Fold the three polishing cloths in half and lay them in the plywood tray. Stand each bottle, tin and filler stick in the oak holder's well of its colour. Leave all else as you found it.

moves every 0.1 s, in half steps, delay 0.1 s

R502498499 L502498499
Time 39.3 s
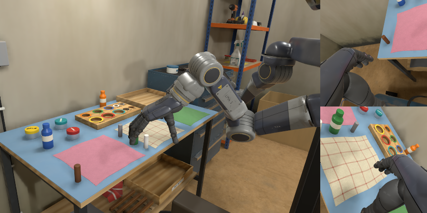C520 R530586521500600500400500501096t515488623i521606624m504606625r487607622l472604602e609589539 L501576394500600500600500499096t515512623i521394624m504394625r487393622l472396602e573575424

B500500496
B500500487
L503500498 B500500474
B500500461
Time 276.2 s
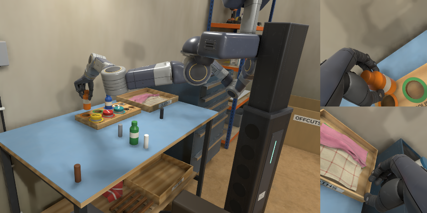C520 R534584620492599511424487564024t515527624i521566625m504566625r488567622l473569609e620583584 L407597538500600500581500441032t515478624i524431625m507431625r490457556l478458550e463551450

L509500460
L506502471
L505504481
L504506491
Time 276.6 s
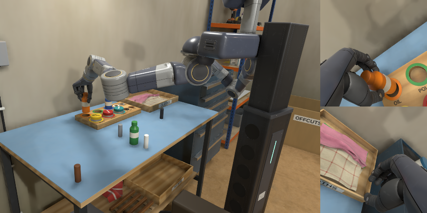C520 R533584620492599511424487564024t515527624i521566625m504566625r488567622l473569609e620583584 L408598530500600500581500441032t515478624i524431625m507431625r490457556l478458550e465553444

L503508498
hold
hold
L502496499
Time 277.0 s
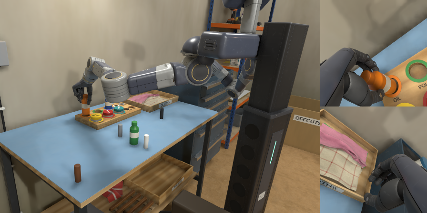C520 R533584620492599511424487564024t515527624i521566625m504566625r488567622l473569609e620583584 L408599530500600500581500441032t515478624i524431625m507431625r490457556l478458550e465554444

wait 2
L503500501
L501502502
L501504502
L501506502
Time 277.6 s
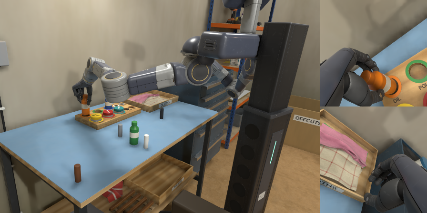C520 R533584620492599511424487564024t515527624i521566625m504566625r488567622l473569609e620583584 L408600530500600500581500441032t515478624i524431625m507431625r490457556l478458550e465554444

L503510501
L503510498
L502510499
L502510499
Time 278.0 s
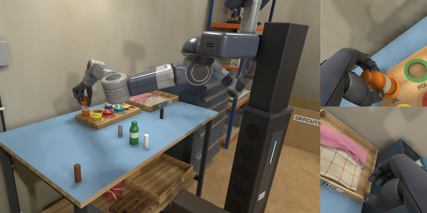C520 R533584620492599511424487564024t515527624i521566625m504566625r488567622l473569609e620583584 L408603530500600500581500441032t515478624i524431625m507431625r490457556l478458550e465556444

L502512499
L502510499e499500503
L503506501
L503502498
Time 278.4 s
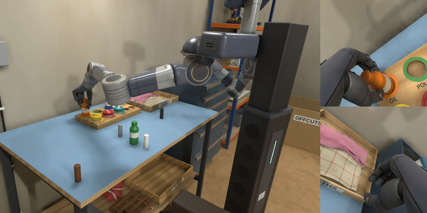C520 R533584620492599511424487564024t515527624i521566625m504566625r488567622l473569609e620583584 L408606530500600500581500441032t515478624i524431625m507431625r490457556l478458550e465556444

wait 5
Lt501492499i499505499m500504499
Lt500499500i500500501m500501500
Lt500501500i500498500m500498500
Lt500502500i500497500m500497500
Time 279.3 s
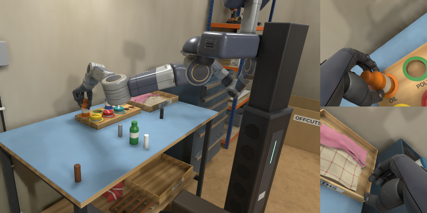C520 R534584620492599511424487564024t515527624i521566625m504566625r488567622l473569609e620583584 L408606530500600500581500441035t515480624i524429626m507430625r490457556l478458550e465556444

Lt500503500i500496500m500496500
Lt500508500i500492500m500491500r500501502l500501501
Lt500508500i500491500m500490500r500503503l501502505
Lr500502506l500501504
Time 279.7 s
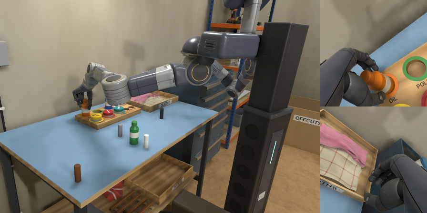C520 R533584620492599511424487564024t515527624i521566625m504566625r488567622l473569609e620583584 L408606530500600500581500441051t515487624i524421625m507421625r490459558l478460552e465556444

Lt500502500r500501504l501502504
Ll501501504
Lr500500502l501501504
Lr500500502
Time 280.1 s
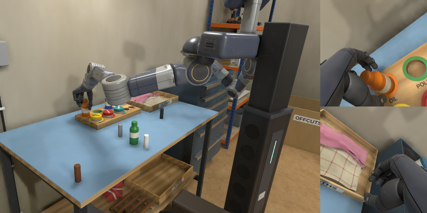C520 R534584620492599511424487564024t515527624i521566625m504566625r488567622l473569609e620583584 L408606530500600500581500441056t515489624i524418625m507418625r490460562l479461558e465556444

Lr500500502
Lr500500502
L503496501r500500502l500500501
L503492501
L502482499
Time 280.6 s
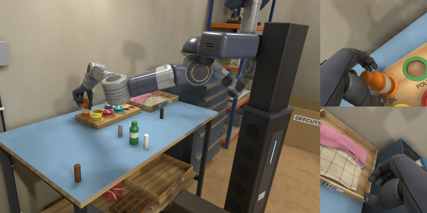C520 R533584620492599511424487564024t515527624i521566625m504566625r488567622l473569609e620583584 L408605530500600500581500441056t515489624i524418625m507418625r490460565l479461560e465556444

L502470499
L502462499
L503456498
L503454498
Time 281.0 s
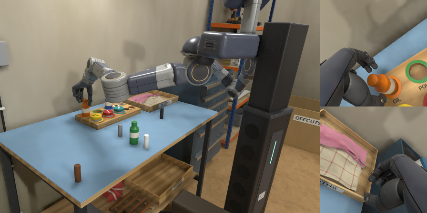C520 R533584620492599511424487564024t515527624i521566625m504566625r488567622l473569609e620583584 L408598530500600500581500441056t515489624i524418625m507418625r490460566l479461560e465553444

L502454499498500501500e495474503
L505454497e496472500
L510460490500502500500e500478488
L516472475
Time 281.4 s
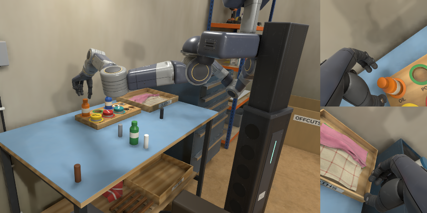C520 R533584620492599511424487564024t515527624i521566625m504566625r488567622l473569609e620583584 L409589529500600500581500441056t515489624i524418625m507418625r490460566l479461560e464548443

L525486456500504500500
L533496444500506500500
L536500438500508500500
L539502436500508500500e531510438
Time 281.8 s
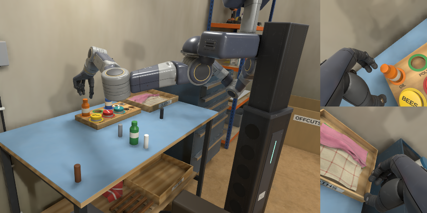C520 R534584620492599511424487564024t515527624i521566625m504566625r488567622l473569609e620583584 L415587518499600500578501438056t515489624i524418625m507418625r490460566l479461560e469550431

L539502436500506500500e536510438
L537500440500506500500e537512444
L534500446499506498500e535510452
L530500455499506498500e531508462
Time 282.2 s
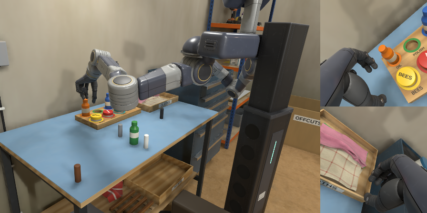C520 R534584620492599511424487564024t515527624i521566625m504566625r488567622l473569609e620583584 L422588505499600500575501434056t515489624i524418625m507418625r490460566l479461560e477552418

L523500464e524504473
L517500474500502500500
L512500484500502500500
L506498490
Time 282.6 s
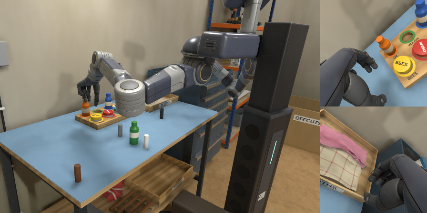C520 R534584620492599511424487564024t515527624i521566625m504566625r488567622l473569609e620583584 L426588499499600500574501432056t515489624i524418625m507418625r490460566l479461560e482553413

hold
hold
L503498501
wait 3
L503498501
hold
hold
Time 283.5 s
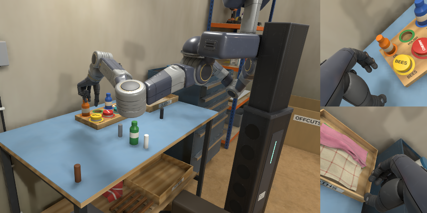C520 R533584620492599511424487564024t515527624i521566625m504566625r488567622l473569609e620583584 L426588498499600500574501432056t515489624i524418625m507418625r490460566l479461560e482553413

hold
Rt500499500i500502500
Rt500491502i501512503m500506502r500495497l500499500
Rt500477502i502522502m501519502r501481485l503487495
Rt500468500i502532499m502530501r502472464l507472479
Rt500470497i502527497m502530499r502481455l506472461
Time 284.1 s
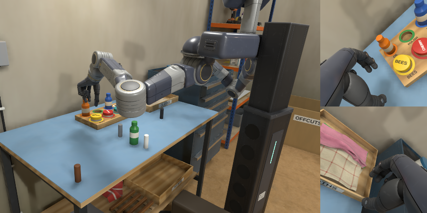C520 R533584620492599511424487564067t515506627i523590628m505585628r489546603l476552601e620583584 L426588498499600500574501432056t515489624i524418625m507418625r490460566l479461560e482553413

Rm502521498r501495467l503487460
Rr500503485l500499477
Rr500500495l500501490
Rr500499496l500500496
